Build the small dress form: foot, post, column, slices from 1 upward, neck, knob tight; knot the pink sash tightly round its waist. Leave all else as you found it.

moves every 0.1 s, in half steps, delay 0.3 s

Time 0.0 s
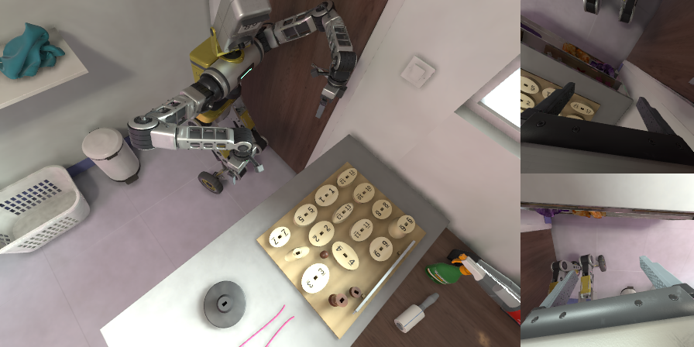C563 R498720362500600500445500416110e426659360 L580693425500600500555500584110e574644497

hold
B500500498
B500500492
B500500484
B500500476
R498500499 B500500468
L498500499 B500500460
B500500453
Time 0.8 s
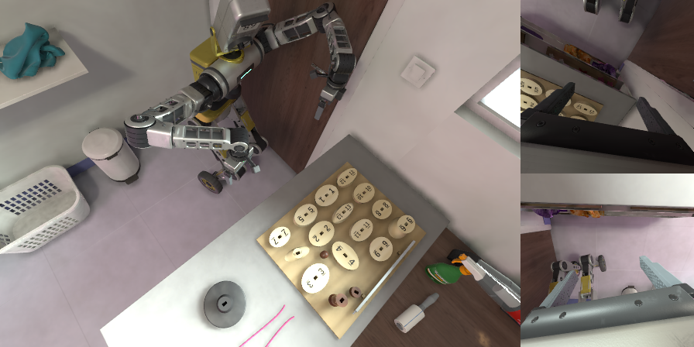C563 R494720361500600500442500418110e423659361 L578693422500600500557500582110e574644494

B500500447
B500500441
L501500498 B500500435
R497500501 B500500430
L498500499 B500500426
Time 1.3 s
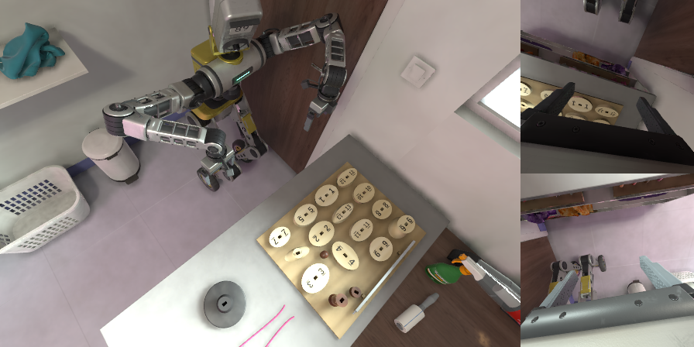C563 R472720360500600500428500431110e401659374 L565693403500600500572500569110e576644474

B500500423
B500500421
B500500419
B500500417
B500500416
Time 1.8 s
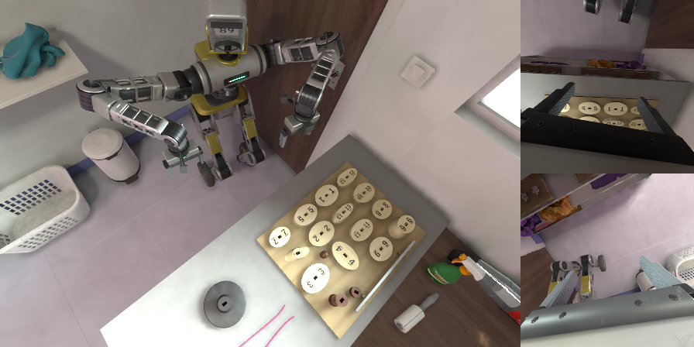C563 R442720365500600500413500451110e380660393 L544693382500600500587500549110e573644451

B500500417
B500500419
B500500421
B500500424
B500500428
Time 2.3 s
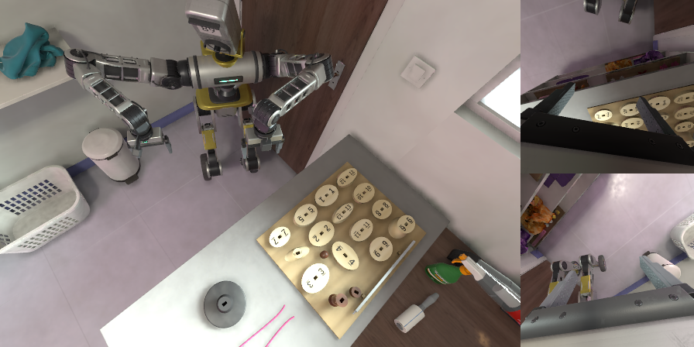C563 R406720382500600500401500484110e356660434 L508693364500600500599500517110e557644417

B500500432
B500500437
B500500442
R501500498 B500500449
B500500456
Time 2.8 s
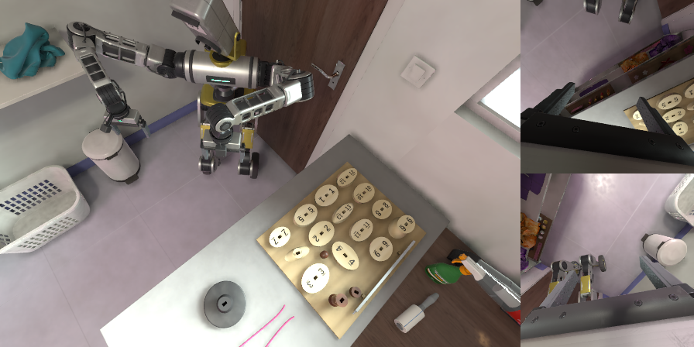C563 R386720402500600500400500508110e350660461 L480693360500600500600500492110e542644401

L503500499 B500500463
B500500470
B500500478
B500500486
R501500498 L503500499 B500500494
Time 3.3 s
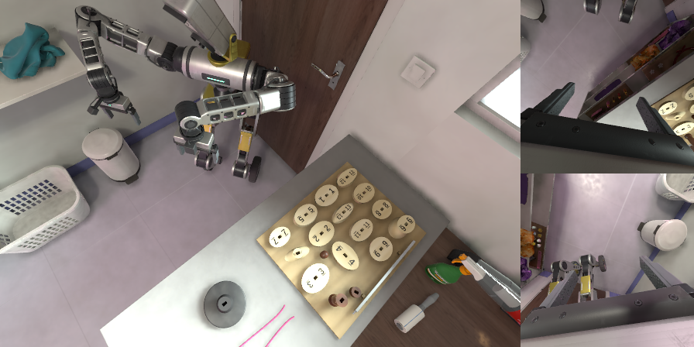C563 R374720418500600500403500525110e349660484 L460693361500600500597500475110e527644390

B504500499
B513500500
B524500500
B534500500
B543500500
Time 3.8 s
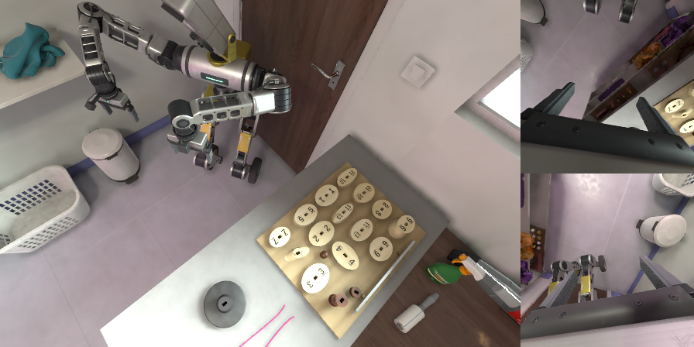C563 R372720421500600500404500528110e350659489 L456692360500600500596500472110e523644387

B550500500
B556500501
B561500501
B565500500
B568500500
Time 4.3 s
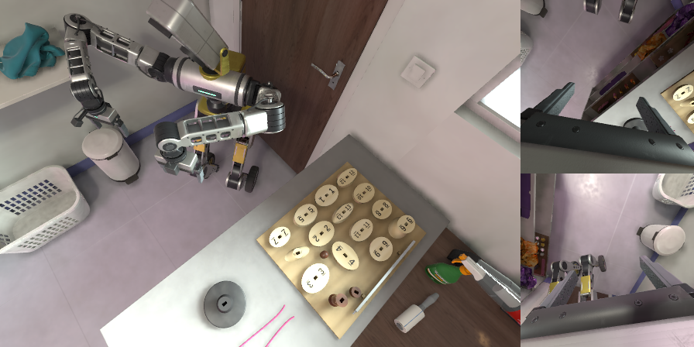C563 R365720396500600500404500528110e343659465 L449692336500600500596500472110e516644362

B568500501
B567500501
B564500500
B560500500
B555500500
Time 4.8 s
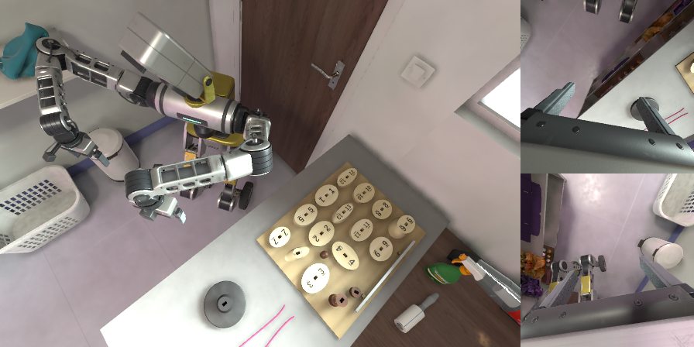C563 R355720361500600500404500528110e332659429 L439693301500600500596500472110e506644328

B548500500
B540500500
B531500501
B521500501
B511500500
